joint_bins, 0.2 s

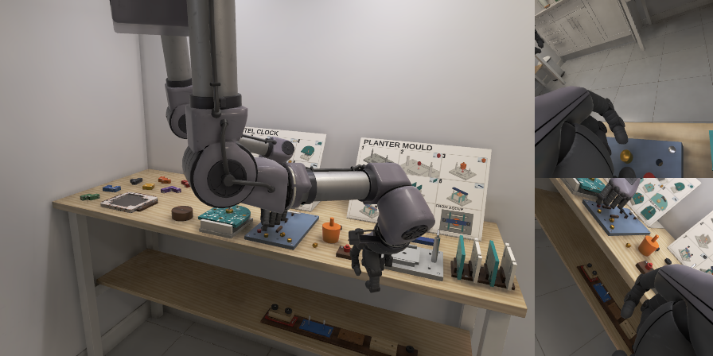R joints -5 -1 91 36 -77 -78, 359 -156 85, -1 2 -100, 30 95 2, 20, tips 15 22 108, 23 71 110, 5 43 74, -11 40 66, -27 38 59. L joints 0 10 74 43 -90 -104, 293 267 35, -13 6 -99, 15 99 4, 13, tips 16 -26 108, 23 -66 109, 5 -43 75, -11 -40 66, -27 -38 60. Torso joints 790. Base. Camera -83 -730 511, 34 89 -28, 94 -35 2

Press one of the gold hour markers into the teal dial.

128 128 128 128 128 128 54 128 128 128 128 128 128 128 128 128 128 128 128 128 128 128 134 123 120 121 126 124 35 128 128 128 128 128 128 128 128 128 128 128 128 128 128 128 128 128 128 128
